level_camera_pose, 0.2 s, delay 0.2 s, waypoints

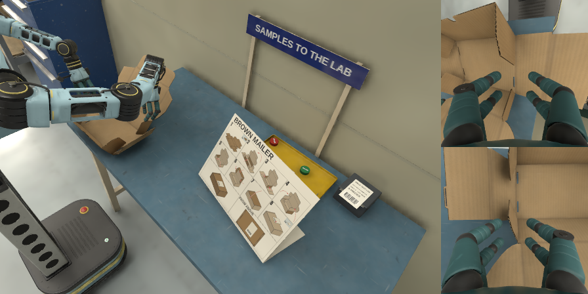R -267 840 943, -22 94 -25, -74 0 68, 38, tips 18 -27 131, 19 27 132, -19 26 131, -19 -27 132. L -550 868 1073, 27 90 -35, -66 44 62, 42, tips 18 29 131, 19 -29 131, -19 -29 131, -19 29 131. Base. Camera 956, 4 73 68, 100 -6 0
R433710486478594475426500568038t500500500i500500500m500500500r500500500 L362717518527590465434544562042t500500500i500500500m500500500r500500500 B500500500

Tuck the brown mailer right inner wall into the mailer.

R433710486479595475426501568034t500501500i500499499m500499499r500501500 L367711513506599491428511568041t500499500i500501500m500501500 B500500501
